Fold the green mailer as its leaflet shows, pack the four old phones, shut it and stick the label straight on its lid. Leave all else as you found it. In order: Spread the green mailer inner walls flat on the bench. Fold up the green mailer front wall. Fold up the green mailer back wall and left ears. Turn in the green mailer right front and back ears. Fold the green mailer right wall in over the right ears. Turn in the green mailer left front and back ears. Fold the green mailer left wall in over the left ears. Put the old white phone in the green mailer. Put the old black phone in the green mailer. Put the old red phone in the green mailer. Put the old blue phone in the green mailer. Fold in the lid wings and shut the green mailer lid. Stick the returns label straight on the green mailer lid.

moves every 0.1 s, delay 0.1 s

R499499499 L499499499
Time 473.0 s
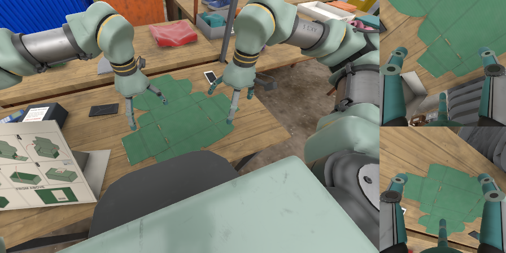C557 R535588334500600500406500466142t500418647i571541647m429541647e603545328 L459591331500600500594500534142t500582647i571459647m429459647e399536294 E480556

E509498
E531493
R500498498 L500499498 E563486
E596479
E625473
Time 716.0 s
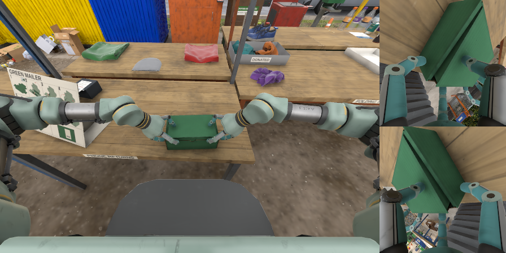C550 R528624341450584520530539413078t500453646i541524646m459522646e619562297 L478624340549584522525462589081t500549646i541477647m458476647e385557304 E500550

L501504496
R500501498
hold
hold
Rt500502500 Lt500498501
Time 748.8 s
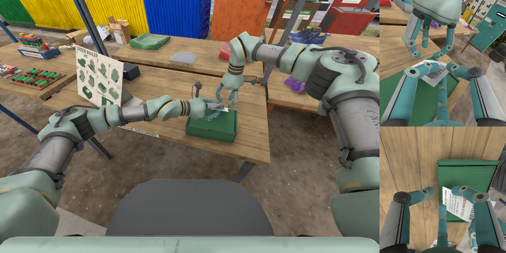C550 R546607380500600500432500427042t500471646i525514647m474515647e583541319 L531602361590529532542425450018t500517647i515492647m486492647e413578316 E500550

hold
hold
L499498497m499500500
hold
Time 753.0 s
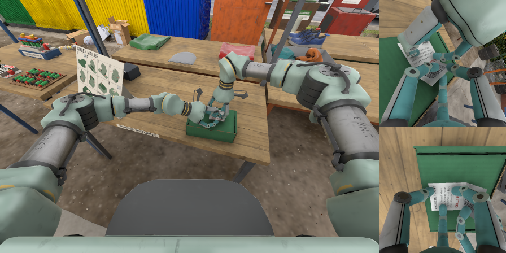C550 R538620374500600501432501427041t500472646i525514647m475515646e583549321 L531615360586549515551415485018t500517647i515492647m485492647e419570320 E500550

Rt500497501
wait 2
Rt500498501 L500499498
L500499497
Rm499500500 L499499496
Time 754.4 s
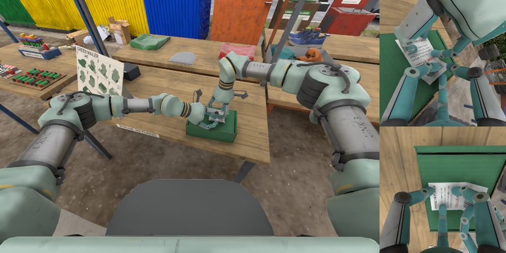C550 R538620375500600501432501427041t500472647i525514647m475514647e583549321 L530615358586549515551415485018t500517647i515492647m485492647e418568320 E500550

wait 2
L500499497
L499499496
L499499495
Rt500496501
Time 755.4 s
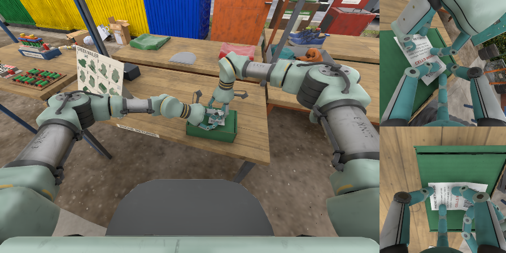C550 R538620374500600501432501427042t500471647i525514647m475514647e583549321 L530616356586549515551415485018t500517647i515492647m485492647e417567320 E500550

L499498494
L499498491
L497496487
L494492482
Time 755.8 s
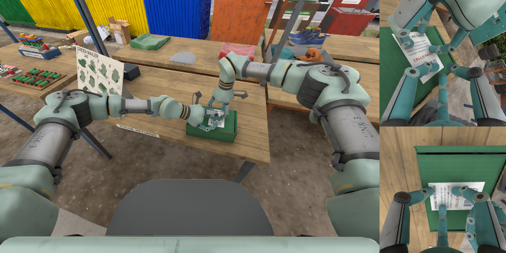C550 R538620374500600501432501427042t500471646i525514647m474514646e583549321 L529615355586549515551415485018t500517647i515492647m485492647e417566320 E500550

L489487478501500500500e483491495
Rm499501501 L482482476503500499500e474498490
L472476478506500498500e462503483
L463470480509500498500e455498478
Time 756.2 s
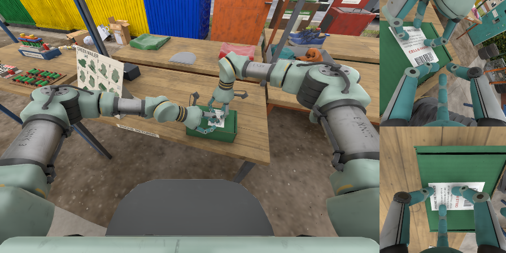C550 R538620374500600501432501427042t500471646i525514647m474514646e582549321 L526612348586548516550415484018t500517647i515492647m485492647e411562319 E500550

L458466483511500498500e454492475
L457465483512500498500e453487472
L457465484512500497500
Rt500496502 L460467485511500497500
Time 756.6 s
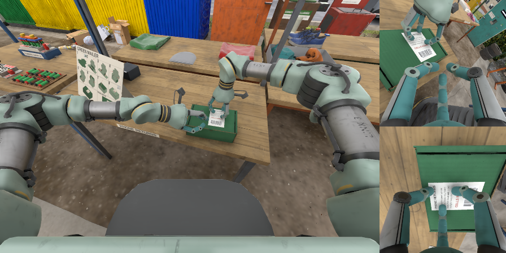C550 R538620374500600501432501427042t500471646i525514647m474514646e583549321 L511601343587544522548416474018t500517647i515492647m485492647e394561310 E500550

Rm500501501 L473477489
L488489494503501499500
hold
Rm500502500
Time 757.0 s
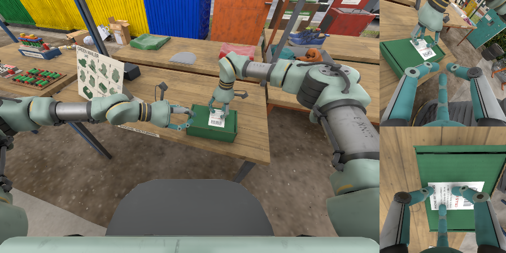C550 R538620375500600501432501427042t500470647i525514647m475514647e583549321 L500592339588539526546418466018t500517647i515492647m485492647e383556302 E500550

hold
Rt500496501
hold
hold
Rt500496501 L502499499
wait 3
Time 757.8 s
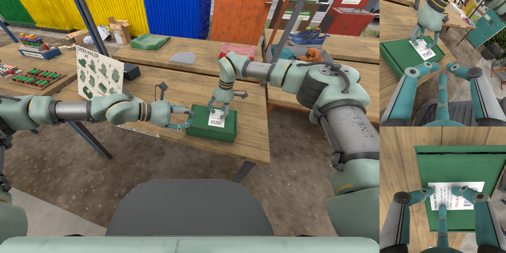C550 R538620375500600501431501427042t500471646i525514647m475515647e583549321 L501592339589539525546418465018t500517647i515492647m485492647e383556302 E500550

R501496498499499500500 Lt500504500i503498500m496498500
R501489498500497500500 Lt500512500i511493500m489494500
R500487497502492499500m500500501 Lt500520500i517490500m483490500
R498488495505486498500t500502500m500499500 Lt500523500i521488500m479488500
R496493493506482496500t500503499 Lm485491500
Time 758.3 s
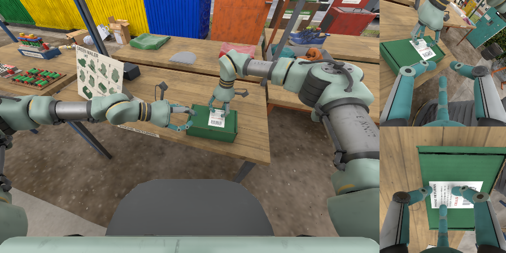C550 R538618374501600502434502425045t500467648i525514647m475516647e583547320 L501592339589539525546418465040t500529647i524486647m476487647e383556301 E500550

R495494493507480496500t500503499 L501499497
R496496494507480496500
R496497493507481497500
R497497494507481497500
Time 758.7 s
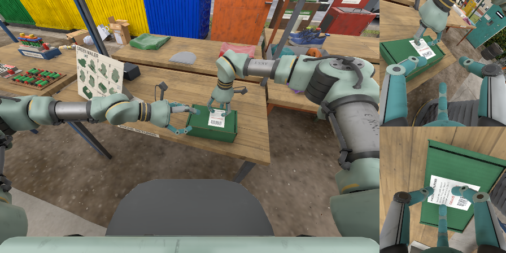C550 R536616372504599510454511412042t500471647i525514647m475515647e585544319 L501592339589539525546418465073t500545647i539478647m462478647e383556301 E500550

R496498494507482497500
R497503495505485497500
R498509496503491498500
R500513497
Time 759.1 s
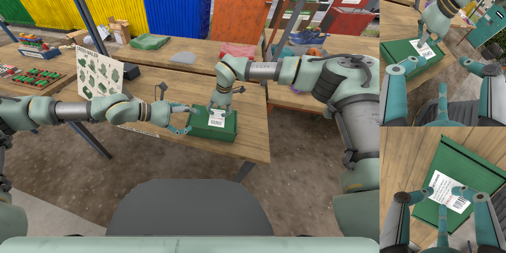C550 R535616371505598519475520405042t500471647i525514647m475515647e588543318 L501592339589539525546418465074t500545647i539478647m461478647e383556301 E500550

R501512498
R501508499
hold
R501503499500500500500
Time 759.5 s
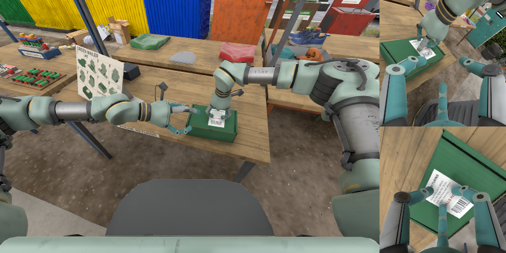C550 R535620371505598521478521405042t500471647i525514646m475514646e588545318 L501592339589539525546418465074t500545647i539478647m461478647e383556301 E500550

R501502499i500501500
R501496499
R501490498
R500486493
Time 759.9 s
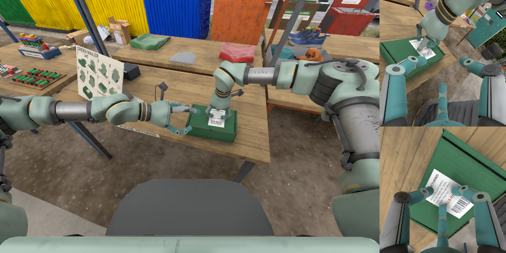C550 R535620371504598520478521405042t500471647i525514646m475514646e588545319 L501592339589539525546418465074t500545647i539478647m461478647e383556302 E500550

R497485485
R495490476
R494497472e503493498
R496505478e502499499
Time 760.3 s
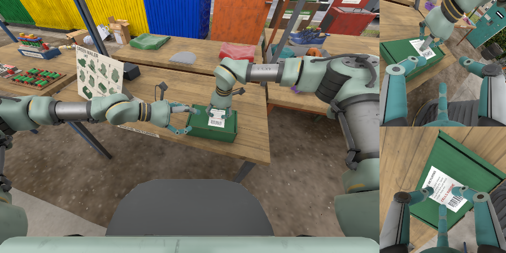C550 R534615367505598521478521405042t500471647i525514646m475515647e589542317 L501592339589539525546418465074t500545647i539478647m461478647e383556301 E500550

R498509489e499505501
R500512496
R501513499
R501509499
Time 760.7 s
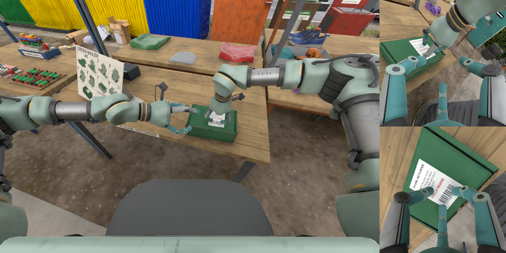C550 R533619361505598521478521405042t500471647i525514646m475515647e590543317 L501592339589539525546418465074t500545647i539478647m461478647e383556301 E500550

hold
hold
Ri500501501
hold
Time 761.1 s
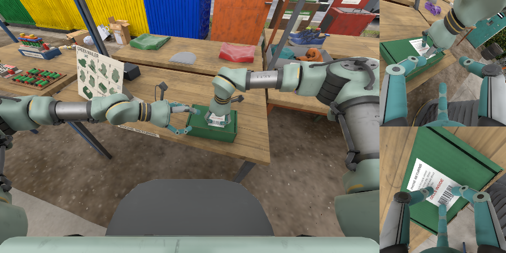C550 R533620362504598521478521405042t500471647i525514646m475514646e590544318 L501592339589539525546418465074t500545647i539478647m461478647e383556302 E500550

hold
R505490497t500491500i509506501m491506501
R511477493t500484500i518511500m482511500
R525465486
R537461477i507504500m493504500
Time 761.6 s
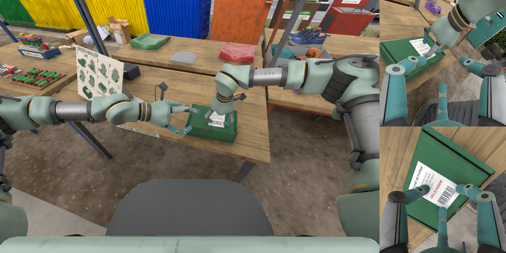C550 R535616360505598520478521405067t500459647i536521647m464521647e592542316 L501592339589539525546418465074t500545647i539478647m461478647e383556301 E500550

R546461472
R548462471m502499500
R548463472i499499500
R548463472
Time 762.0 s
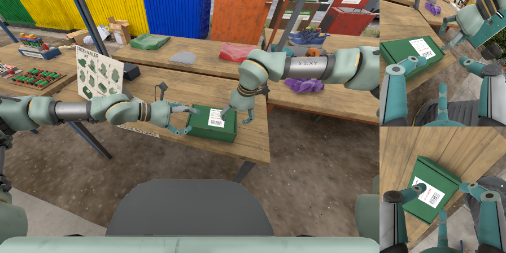C550 R550602351504598521478521405075t500455647i540523647m460523647e606533306 L500592339589539525546418465074t500545647i539478647m461478647e383556302 E500550

R547463472
R545465473
R531476480
R515488489
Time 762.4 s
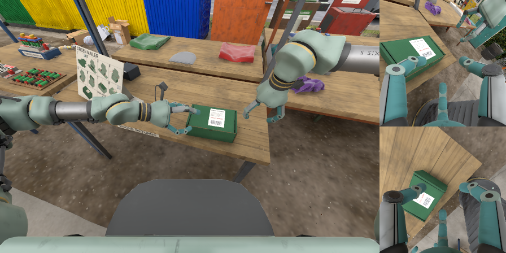C550 R568589341504598521478521405074t500455647i539523647m461523647e623527288 L501592339589539525546418465074t500545647i539478647m461478647e383556302 E500550

hold
hold
hold
hold
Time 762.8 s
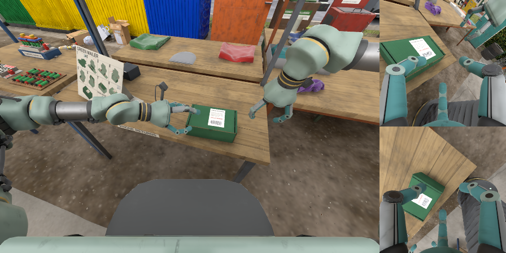C550 R569588340504598520478521405074t500455647i539523647m461523647e624527287 L501592339589539525546418465074t500545647i539478647m461478647e383556302 E500550

hold
hold
hold
hold
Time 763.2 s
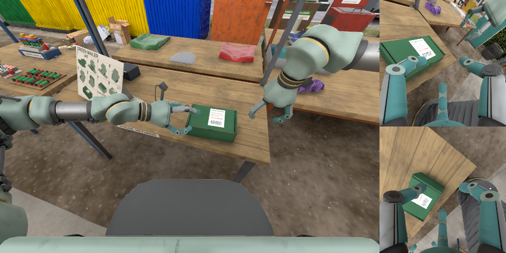C550 R569588340505598521478521405074t500455647i539523647m461523647e623527288 L501592339589539525546418465074t500545647i539478647m461478647e383556302 E500550

hold
hold
hold
hold
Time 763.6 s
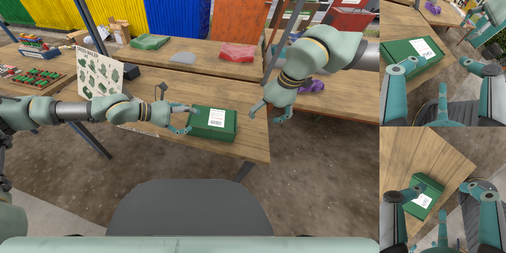C550 R569588340505598520478521405074t500455647i539523647m461523647e623527287 L501592339589539525546418465074t500545647i539478647m461478647e383556302 E500550

hold
hold
hold
hold
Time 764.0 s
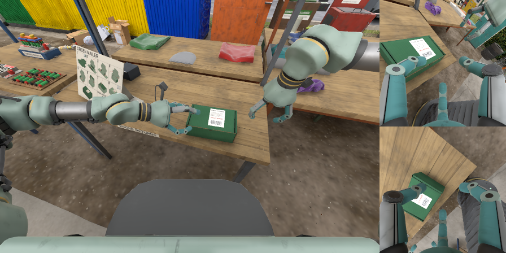C550 R569588340505598520478521405074t500455647i539523647m461523647e623527288 L501592339589539525546418465074t500545647i539478647m461478647e383556302 E500550

done
